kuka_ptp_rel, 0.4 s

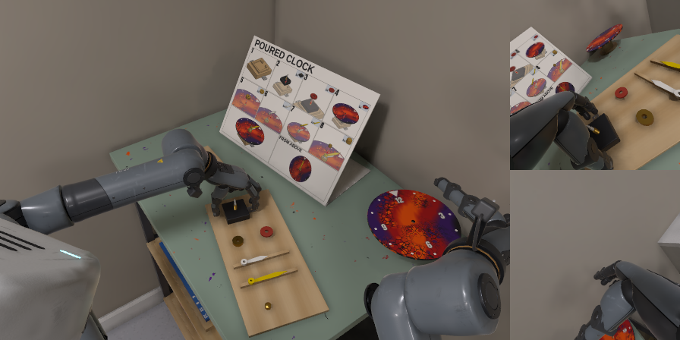R joints 36 24 -33 120 -5 -73 138, 636 -27 353, 67 73 -16, 70 -68 -21, 96, tips 17 -13 122, 29 106 123, 6 107 125, -18 107 121. L joints -7 64 0 110 66 -56 -5, 516 419 34, -1 0 -100, -94 35 1, 76, tips 17 -1 123, 28 -93 125, 6 -93 125, -13 -40 67. Torso joints 680. Camera 129 -144 783, 46 57 -68, 77 -63 -1

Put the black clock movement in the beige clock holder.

L: PTP_REL {A1 0.05, A2 -0.20, A3 -0.33, A4 -0.29, A5 -0.18, A6 0.30, A7 -0.18}
L: GRIP(69.7)
L: SET_thumb({thumb_x -0.1, thumb_y -6.0, thumb_z 0.0})
L: SET_index({index_x 0.1, index_y 3.2, index_z 0.0})
L: SET_middle({middle_x 0.0, middle_y 5.4, middle_z 0.0})
